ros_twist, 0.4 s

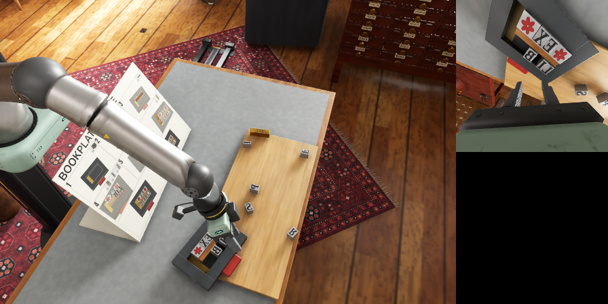R 785 -103 76, 43 -11 -90, -37 88 -28, 40. Base. Camera 903 -435 927, -21 56 -80, 95 32 -3

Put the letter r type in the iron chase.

twist: {linear: {x: 0.092, y: 0.060, z: 0.006}, angular: {x: -0.91, y: -0.07, z: 1.62}}
gripper: {position: 0.040}
cmd_vel: {linear: {x: 0.000, y: 0.000}, angular: {z: 0.000}}
